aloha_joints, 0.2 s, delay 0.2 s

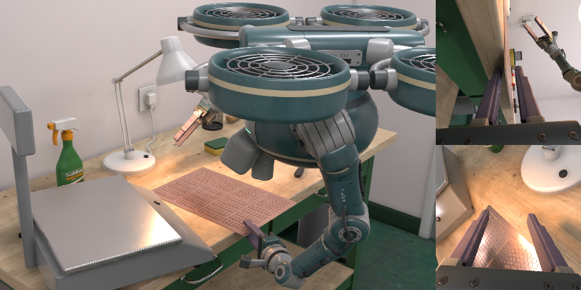R joints -18 57 39 54 -75 80 -39, 276 -507 962, 66 38 -64, -10 -81 -58, 60. L joints -27 -10 -18 60 107 -60 118, 103 -145 852, 31 -95 0, 0 0 100, 20. Torso joints 638. Camera 322 1207 1648, -9 -92 -38, -100 9 3
[-0.465, -0.178, -0.310, 1.041, 1.864, -1.051, 2.054, 0.25, -0.316, 1.003, 0.685, 0.938, -1.305, 1.388, -0.674, 0.75, 0.638]

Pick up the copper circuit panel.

[-0.464, -0.178, -0.310, 1.040, 1.864, -1.051, 2.053, 0.00, -0.317, 1.002, 0.683, 0.942, -1.307, 1.386, -0.671, 0.75, 0.639]
